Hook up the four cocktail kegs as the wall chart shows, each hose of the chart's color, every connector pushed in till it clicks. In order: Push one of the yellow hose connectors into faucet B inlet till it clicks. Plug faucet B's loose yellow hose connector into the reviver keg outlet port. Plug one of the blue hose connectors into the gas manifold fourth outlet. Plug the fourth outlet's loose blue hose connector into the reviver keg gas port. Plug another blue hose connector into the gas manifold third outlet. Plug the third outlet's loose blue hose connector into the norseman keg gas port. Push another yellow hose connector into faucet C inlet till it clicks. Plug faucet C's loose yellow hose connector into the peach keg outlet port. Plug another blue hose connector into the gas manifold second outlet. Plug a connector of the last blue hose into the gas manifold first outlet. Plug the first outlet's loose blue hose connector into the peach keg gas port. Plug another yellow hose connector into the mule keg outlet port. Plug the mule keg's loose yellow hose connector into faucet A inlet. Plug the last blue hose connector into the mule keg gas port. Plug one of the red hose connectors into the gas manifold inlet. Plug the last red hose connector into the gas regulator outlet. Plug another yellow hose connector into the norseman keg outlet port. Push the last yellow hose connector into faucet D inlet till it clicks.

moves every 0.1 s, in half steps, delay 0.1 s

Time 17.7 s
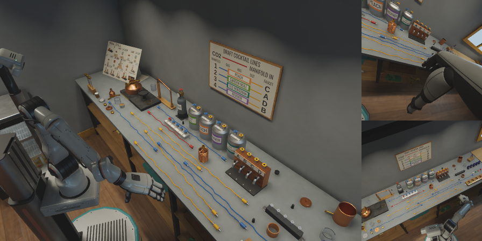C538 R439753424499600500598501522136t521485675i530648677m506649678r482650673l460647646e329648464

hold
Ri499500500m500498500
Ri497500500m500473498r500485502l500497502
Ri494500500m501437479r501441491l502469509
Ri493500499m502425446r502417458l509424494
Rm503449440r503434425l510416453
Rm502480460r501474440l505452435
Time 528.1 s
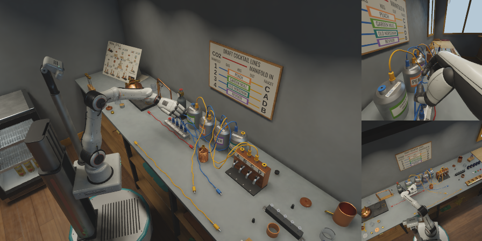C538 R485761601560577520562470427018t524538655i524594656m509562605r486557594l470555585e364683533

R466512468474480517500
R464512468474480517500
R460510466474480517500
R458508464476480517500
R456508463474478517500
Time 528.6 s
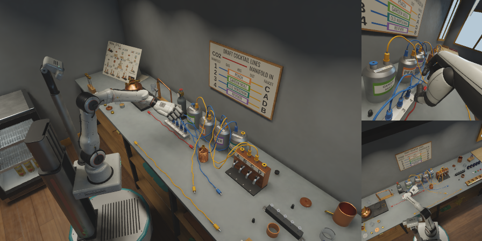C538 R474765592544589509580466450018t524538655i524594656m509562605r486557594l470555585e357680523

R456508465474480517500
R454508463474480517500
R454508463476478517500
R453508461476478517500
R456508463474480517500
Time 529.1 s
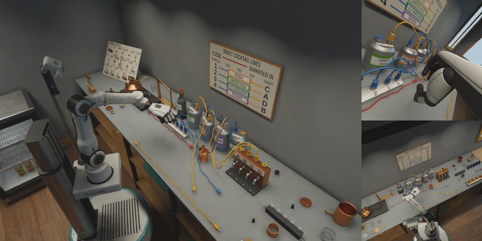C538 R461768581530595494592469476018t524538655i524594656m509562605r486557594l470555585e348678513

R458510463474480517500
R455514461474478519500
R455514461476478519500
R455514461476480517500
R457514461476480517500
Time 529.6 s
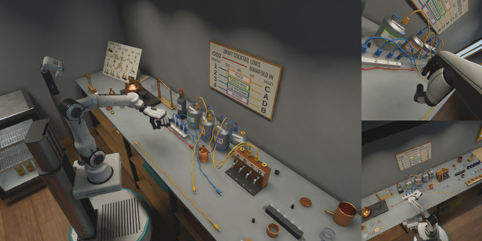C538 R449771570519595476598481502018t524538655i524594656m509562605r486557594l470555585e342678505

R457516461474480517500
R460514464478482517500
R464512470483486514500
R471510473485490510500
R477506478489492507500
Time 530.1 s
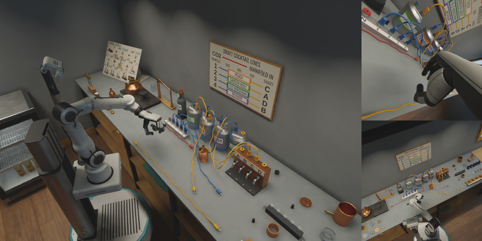C538 R438775560512591459598496521018t524538655i524594656m509562605r486557594l470555585e337679499

R487504487
R496500496498500502500
hold
hold
hold
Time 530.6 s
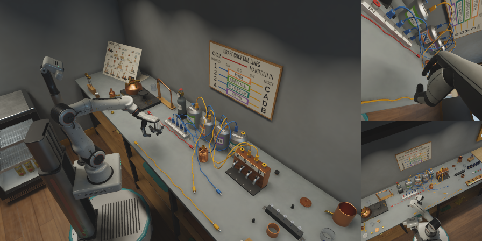C538 R435776558511589456597500523018t524538655i524594656m509562605r486557594l470555585e337680498

hold
R502500498
hold
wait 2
B501498500
B504492500
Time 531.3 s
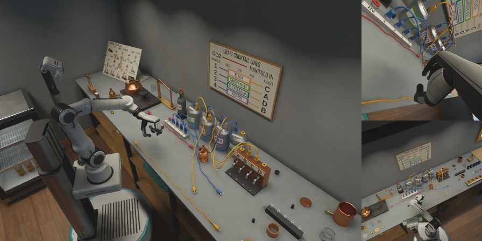C538 R436776558511589456597500523018t524538655i524594656m509562605r486557594l470555585e337680498

R502500498 B507484500
B511475500
B515467500
B519460500
B522454500
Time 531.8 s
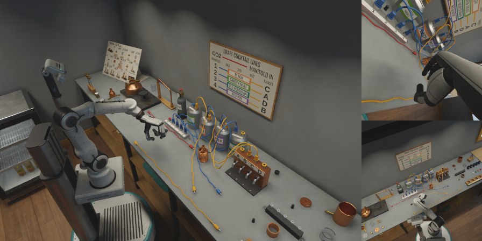C538 R445776545511589456597500523018t524538655i524594656m509562605r486557594l470555585e347679486

B525447500
B526443499
B527441499
B529438500
B529438500
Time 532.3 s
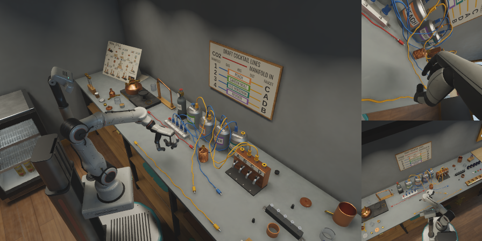C538 R467776517511589456597500523018t524538655i524594656m509562605r486557594l470555585e368679458

B529438499
B529438499
B527441500
B525447500
B523451500
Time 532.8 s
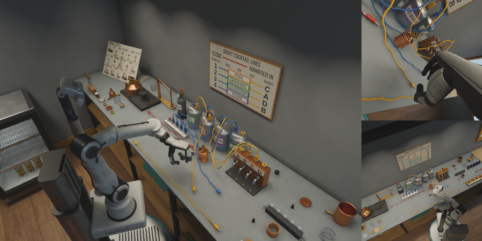C538 R488776489510589456597500523018t524538655i524594656m509562605r486557594l470555585e389679430

B520458500
B517464500
B513470500
B509479500
B506488500
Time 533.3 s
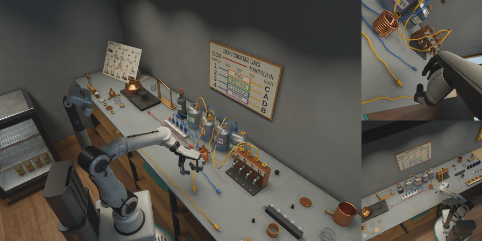C538 R501776472510589456597500523018t524538655i524594656m509562605r486557594l470555585e401679414

hold
hold
hold
hold
hold
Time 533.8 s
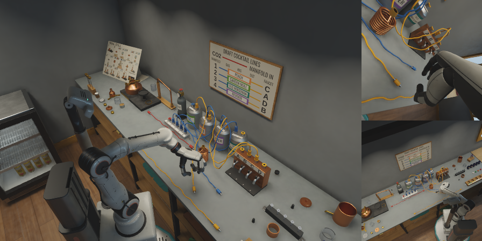C538 R501776472511589456597500523018t524538655i524594656m509562605r486557594l470555585e402679413

R500516498
R498536498
R496552498
R496556500500498500500
R498554500
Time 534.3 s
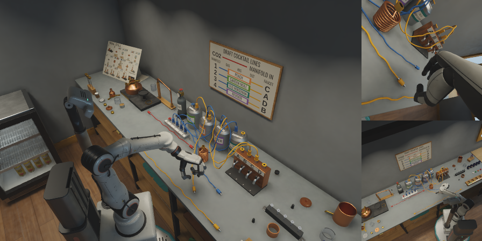C538 R501786472511589455597500523018t524538655i524594656m509562605r486557594l470555585e405679416

R498552498
R500540498
R498530498
R500516498
hold
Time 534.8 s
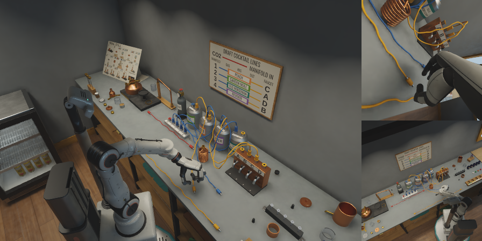C538 R500796472511589455597500523018t524538655i524594656m509562605r486557594l470555585e409678421

hold
hold
R500514498488508497500t500502500i500499500
R500530498475514497500t501505498i501496498m500500497r500500497l501501498
R500538500469516495500t500502499i500498499m500501500r500500499l501501500
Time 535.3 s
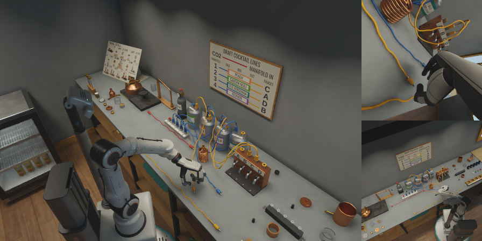C538 R500799471509585448598500518015t524541654i525593656m509562604r486557593l470555584e414678428

R500542498469516495500t500499500i500501500m500500501r500500501l500500501
R500542498479512496500
R500540498490506499500i500501501
R500532498
R500526496498500500500
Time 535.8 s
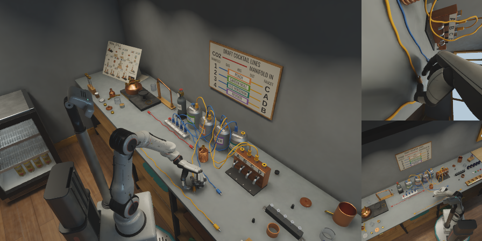C538 R500809470506575434600500509017t524540654i525594656m509562605r486557594l469555585e426682446

R500514496
Rt501500501
Ri500500501
hold
Rt501503501i500498501
R498506498t501505501i500496501
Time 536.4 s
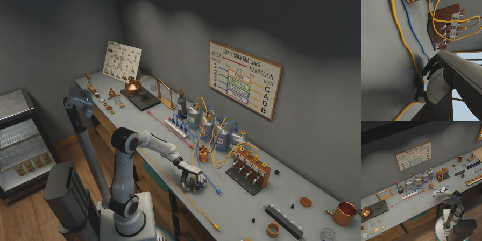C538 R500810470506575434600500509016t523540654i524593656m509562605r486557594l469555585e426682447

R498504498
R498502498i501495500
Rt501502500i501494500
R498502496i501494500
Rt501502500i501494500
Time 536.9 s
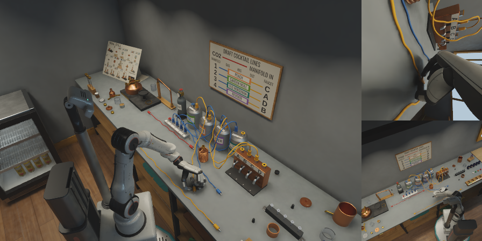C538 R500810470506574434600500509009t524545655i525589657m509561605r486557594l469555585e426682447

Rt501503500i501494500
Ri501494500
Rt500503500i500494500
Rt500499500i500498499
Rt501507496i502491495m500500498r500500498l501500498
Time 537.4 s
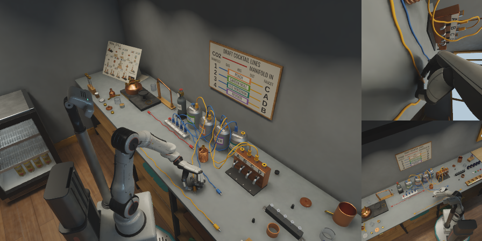C538 R501809470506574434600500509005t524547655i525585658m509561605r486557594l469555585e426682447

Rt502517491i503483490m500500496r500500496l501501496
Rt504523488i505477487m500500495r500500496
Rt503522489m500500495r500500496l501501496
Rt503523488i505477487m500500495r500500496l501501496
Rm500500496r500501496
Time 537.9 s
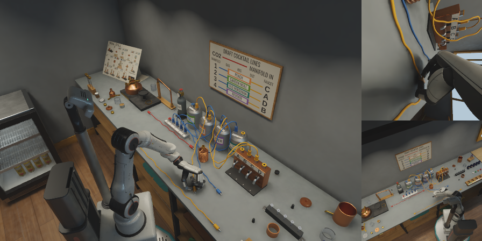C538 R500810470506574433600500509003t524549654i525583656m509562598r486557588l470557579e426682447

Rm500500496r500501496l500501497
R498498496m500500496r500501496l500501497
R498478498m500500496r500501496l500501497
R498454500t503522489i504479488m500501496r500501496l500501497
R498436502502500500500t502518492i503482491m500501497l500501497
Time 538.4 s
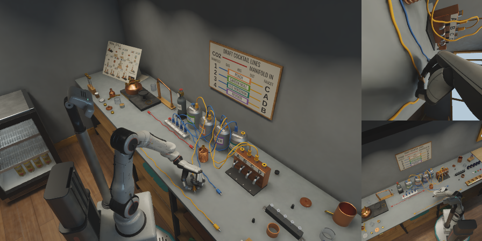C538 R500805470506574433600500509002t524549654i527583657m509562591r486558581l469559574e424681444

R498432504504504498500t502514494i502486493m500501497r499501497
R502426514509512495500t502511495i501488493m500502498r499502498l500501498
R502422522515520492500t503514494i503486492l500501499
R506424521519524488500t503516492i503483490m500501500r500502500
R510424519520526484500t503519491i503481489m500500501l500499501
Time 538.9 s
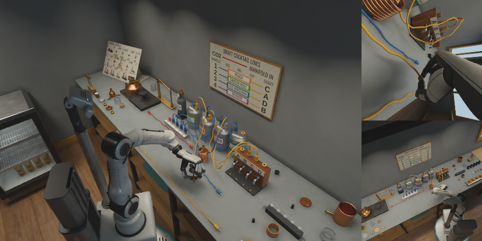C538 R501786475504581442600493496004t524549654i526583657m509564588r486560579l469560571e418679434

R514426515520526482500t504521489i504479487
R515426512520526480500t504523488i505477486
R515426512520526480500l501500500
R515428512518526480500
R515428510518526480500
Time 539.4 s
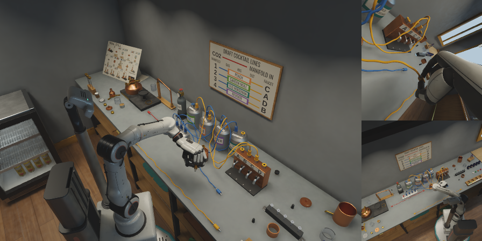C538 R505766481507590458593478470004t524549654i525583657m509564589r486561579l469559572e415678430

R517428510520524480500
R517430510520524480500
R515428510518526478500
R515430510518524480500
R517430510520524480500
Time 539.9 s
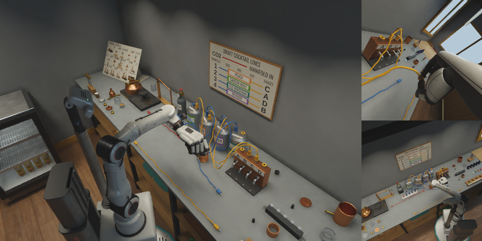C538 R510747485518595473578470445004t524549654i525583657m509564589r486561579l469559572e415678430

R517434510518524480500
R520438514518524478500
R522440516520524478500
R524444515520524480500
R528446519520526480500
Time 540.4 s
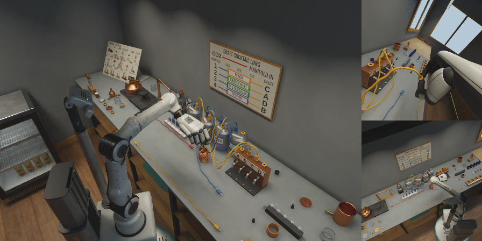C538 R516729490532594485556469423004t524549654i525583657m509564589r486561579l469559572e418679434

R531452521520524480500
R535460524520524478500
R539464526520524478500
R544472531520522478500
R550478535520522478500
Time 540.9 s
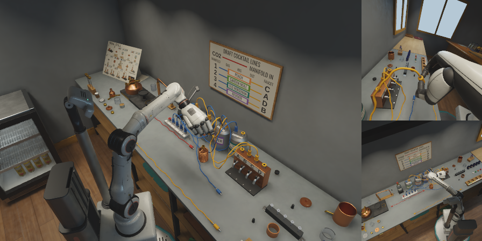C538 R527718498547588494530477408004t524549654i525583657m509564589r486561579l469559572e425682445

R559490538520522478500
R567500541521522475500
R569504545521522475500
R570504547521522475500
R570504547521522475500
